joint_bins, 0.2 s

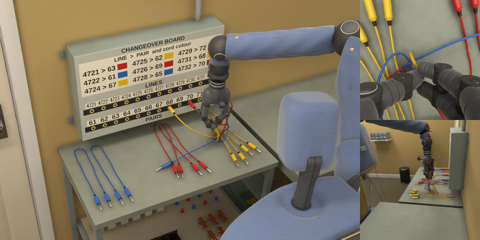R joints 119 37 -125 96 -71 19 74, 828 -288 117, 2 -1 -100, 32 95 0, 0, tips 0 -7 177, 15 5 178, -15 6 178. Torso joints 597. Base. Camera -484 616 1312, 69 -40 -60, -48 -88 3

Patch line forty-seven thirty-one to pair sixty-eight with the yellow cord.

133 133 129 146 129 121 130 0 128 128 128 128 128 128 128 128 128 127 128 128 128
